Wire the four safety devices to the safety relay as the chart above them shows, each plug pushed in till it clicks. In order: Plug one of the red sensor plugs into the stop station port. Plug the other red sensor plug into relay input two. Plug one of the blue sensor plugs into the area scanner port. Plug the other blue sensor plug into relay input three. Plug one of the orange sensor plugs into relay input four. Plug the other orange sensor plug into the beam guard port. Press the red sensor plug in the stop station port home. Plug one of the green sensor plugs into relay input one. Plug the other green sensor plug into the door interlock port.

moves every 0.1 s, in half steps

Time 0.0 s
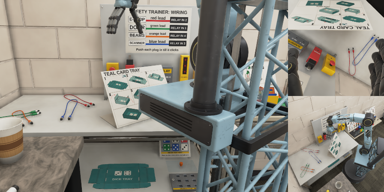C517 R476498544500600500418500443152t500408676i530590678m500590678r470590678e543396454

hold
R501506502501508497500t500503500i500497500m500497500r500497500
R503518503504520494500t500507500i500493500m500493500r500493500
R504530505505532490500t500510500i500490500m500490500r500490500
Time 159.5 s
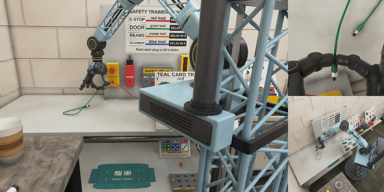C517 R433584557497600507407494536000t500486658i530604673m500508660r470597675e510441507

R568428461495506491500t500511493m500483488
R569428462495504491500t500512493m500480487
R576434468495502491500t500514492m500478485
R583442476494500490500t500515491m500477484
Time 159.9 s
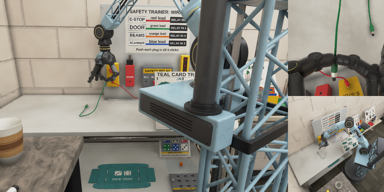C517 R449569549502600504408500538000t500486658i530604673m500508660r470594676e520426498

R590464495493494488500m500476483
R598486514492488486500t500515491e546484503
R594510532494482485500e538504522
R588528545495480487500
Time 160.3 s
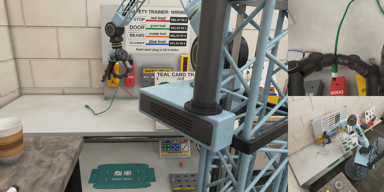C517 R469568553511599502405510528000t500487658i530604673m500508661r470594676e530421498

R583538549495478487500
R580538551497478486500
R575536548499480486500
R571534545499480486500
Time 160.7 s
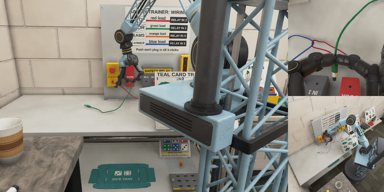C517 R486576564520598501403520512000t500487658i530604673m500508661r470594676e534427505

R567532545498480484500
R564528544499482481500
R558526540501484480500
R556522534501484480500
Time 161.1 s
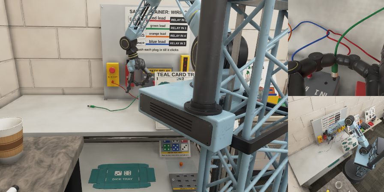C517 R500582573533595504405533499000t500487658i530604673m500508661r470594676e534433510

R548518531502486482500e492522518
R538514526501488485500
R521508515501492491500
Rt500513492i500503498m500479486r500499501
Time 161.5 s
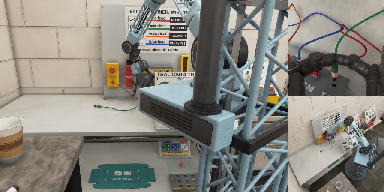C517 R507585578540591506409541492000t500487658i530604673m500508661r470594676e533436514

Rt500511494m500482489
Rt500507496i500502498m500487492r500498501
Ri500503498r500499501
Rm500487492
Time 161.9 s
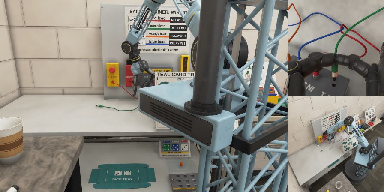C517 R507585578540591506409541492000t500487658i530602674m500508661r470593677e532436513

Rr500501500
R501500502
R500502511502500499500
R500502522
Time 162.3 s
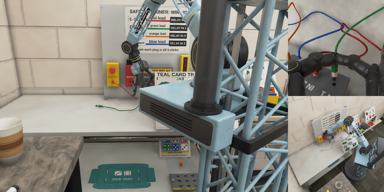C517 R507585578540591507409541492000t500487658i530604673m500508661r470594677e532437514

R498500522
R499500515
R500500511
R499500509
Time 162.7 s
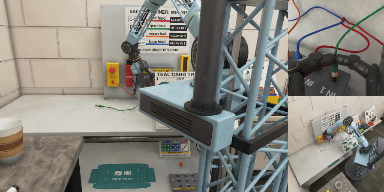C517 R507585583541591507409541492000t500487658i530604673m500508661r470594677e532439515

R500500506
R500498506t500509495i500504497m500486491r500501499
R498496505503500501500t500510494m500484490
R495492504503498501500t500512493m500481488
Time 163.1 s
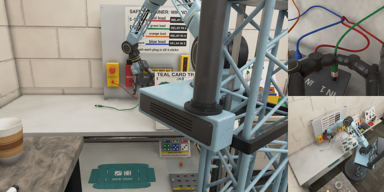C517 R507585583540591508409541493000t500487658i530603674m500508661r470594676e532439515

R493488503504496500500t500513492m500479486
R490484502506494500500t500515491m500477484
R490482502504494500500t500516489m500475481
R490484502504496500500t500517489m500474481
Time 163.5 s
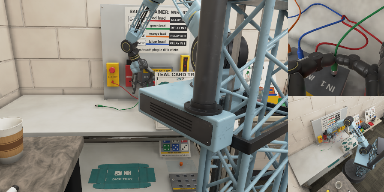C517 R506582582540591512409541491000t500487659i530602674m500508662r470594676e531436513

R492490507
R494494511503498501500
R495496515
R496494517
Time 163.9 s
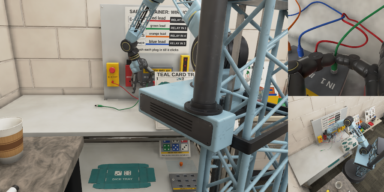C517 R505582583540591512409541490000t500487659i530602674m500508662r470594676e531436513

R494494517
R495494519
R497496514
R497494514
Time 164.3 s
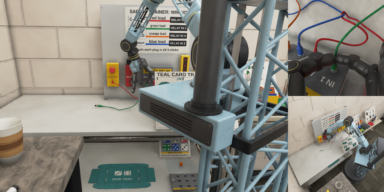C517 R505582585540591512409541490000t500487659i530602674m500508662r470594676e531437513

hold
hold
R497496508
R498498501
hold
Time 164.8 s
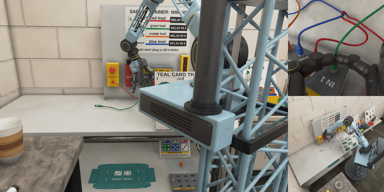C517 R505582584540591513409541491000t500487659i530602674m500508662r470594676e531436513

R498498501
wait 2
Rt500516489m500476482r500502499
Rt500508494i500513491m500487490r500513494
Rt500497498i500520485m500503496r500522487
Rt500493500i500518487m500510498r500522486
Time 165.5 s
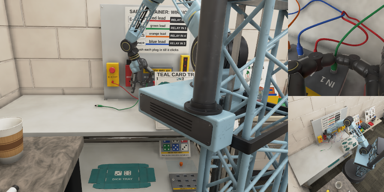C517 R505582584540591513409541490000t500486659i530605672m500508662r470601673e531436513

Rt500492500m500511499r500516489
Rt500494500r500511491
Rt500497499i500505496m500504500r500507494
Rt500500499i500505495m500501500
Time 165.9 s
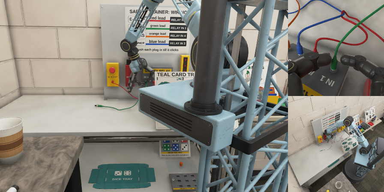C517 R505582585539591513409541490016t500479658i530621661m500519660r470622659e531436513

R500490494i500504496m500499500
R496472480
R484458465499492503500
R459458456495478508500
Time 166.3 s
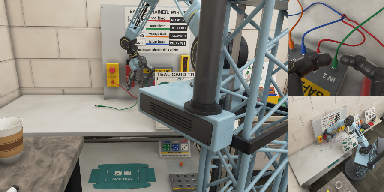C517 R503577581538591514409540488015t500480658i530624657m500518660r470624657e532431509

R437468454491464514500
R421480456487454516500e527478485
R411486457485448517500t500497500m500503500e527490498
R406488462483446517500e524500506
